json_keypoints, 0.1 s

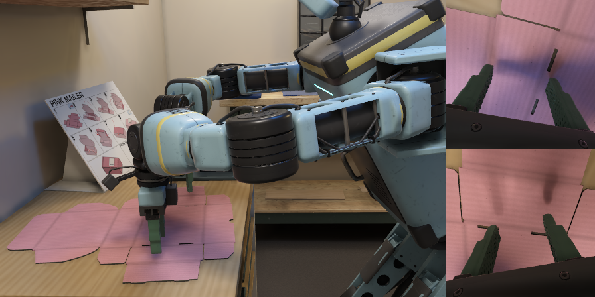R 520 -101 42, 1 0 -100, -94 -33 0, 53. L 546 175 33, 1 0 -100, -2 -100 0, 65. Base. Camera 435 1100 457, -3 -97 -25, -100 4 -4
{"right": {"points": [519.0, -100.7, 162.3, 554.2, -88.7, 42.4, 484.9, -113.1, 42.1]}, "left": {"points": [545.6, 174.9, 152.6, 545.5, 132.3, 32.5, 547.1, 217.6, 32.6]}, "base": [0.0, 0.0, 0.000]}

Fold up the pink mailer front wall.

{"right": {"points": [490.8, -53.0, 166.2, 536.3, -43.1, 47.0, 449.1, -62.3, 45.5]}, "left": {"points": [558.9, 157.2, 154.6, 550.5, 103.5, 34.5, 568.6, 210.9, 34.6]}}
